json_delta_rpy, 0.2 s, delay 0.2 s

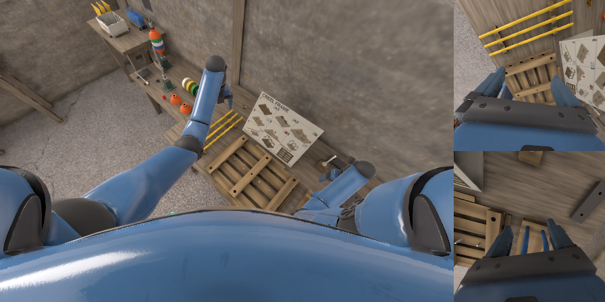R 323 -527 166, 8 -1 -100, -31 -95 -1, 71. L 636 37 368, 3 -2 -100, 27 -96 2, 94. Base. Head 0 63. Camera 93 1 964, 45 0 -89, 0 -100 0

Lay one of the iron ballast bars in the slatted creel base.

{"right": {"position": {"x": -13.8, "y": -42.5, "z": -21.8}, "rotation": {"roll": -1.2, "pitch": -1.9, "yaw": -9.3}}}
